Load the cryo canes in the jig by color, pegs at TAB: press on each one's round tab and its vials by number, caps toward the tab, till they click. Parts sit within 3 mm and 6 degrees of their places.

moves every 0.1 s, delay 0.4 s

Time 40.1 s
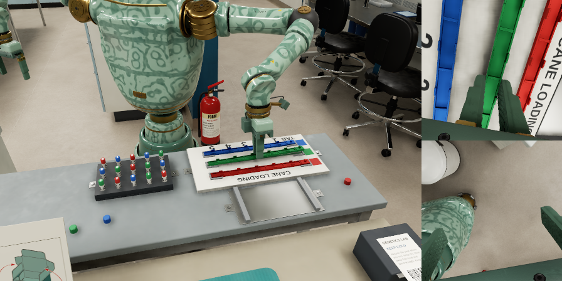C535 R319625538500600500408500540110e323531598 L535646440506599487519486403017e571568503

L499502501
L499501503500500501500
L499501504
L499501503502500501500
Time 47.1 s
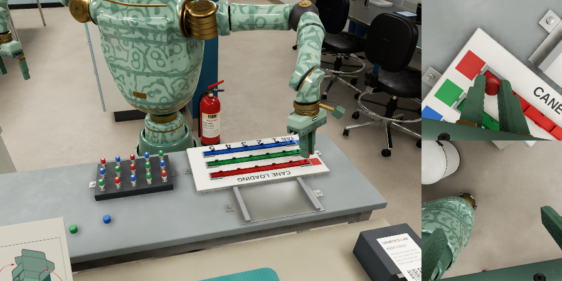C535 R319625538500600500408500540110e323531598 L569641434512598483420500440016e573566512

hold
hold
L500500501
L500502501
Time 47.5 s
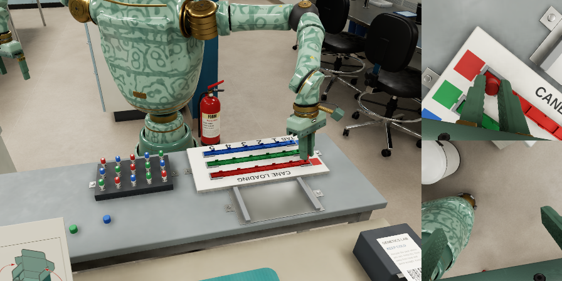C535 R319625538500600500408500540110e323531598 L569642434512598482420499440016e573566512

L500503501
L500504500
L500504500
L500504500
L500502500
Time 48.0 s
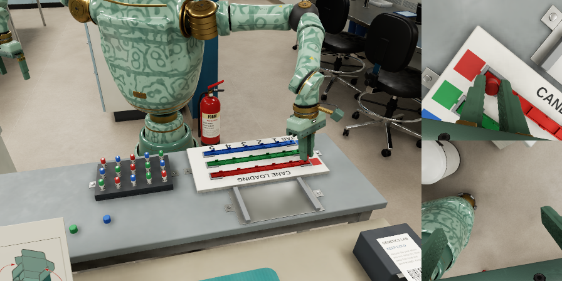C535 R319625538500600500408500540110e323531598 L569643434512598482420499440016e573566512

hold
hold
hold
L500500500500500500510
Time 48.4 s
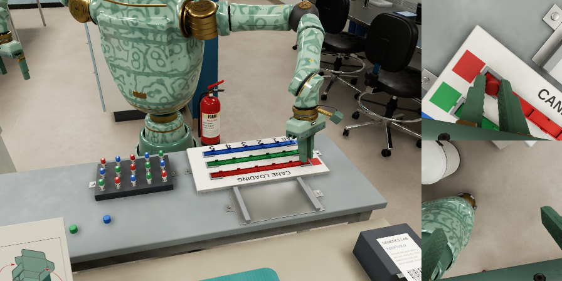C535 R319625538500600500408500540110e323531598 L569644434512598482420499440016e573566511

hold
hold
hold
L501497500
L503492498
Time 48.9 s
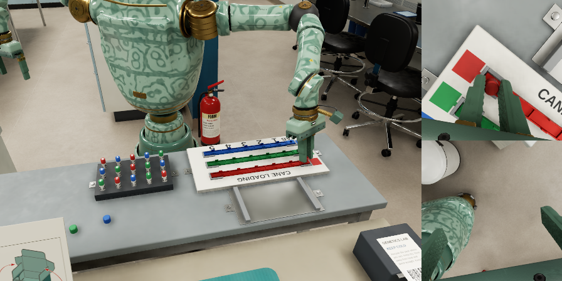C535 R319625538500600500408500540110e323531598 L569645434512598482420499440026e573566511

L503491496
L502494497
L501497499
hold
hold
